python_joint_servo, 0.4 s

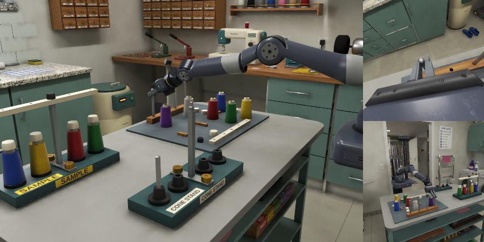R joints -11 84 17 -27 25 32, 921 124 938, 85 -3 -53, -4 -100 0, 10. Torso joints 522. Base. Camera -32 1207 1274, 56 -77 -31, -81 -59 -1
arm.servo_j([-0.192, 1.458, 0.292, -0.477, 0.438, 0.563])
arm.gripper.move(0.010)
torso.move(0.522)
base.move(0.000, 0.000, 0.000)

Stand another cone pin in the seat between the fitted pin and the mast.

arm.servo_j([-0.195, 1.380, 0.317, -0.434, 0.488, 0.516])
arm.gripper.move(0.000)
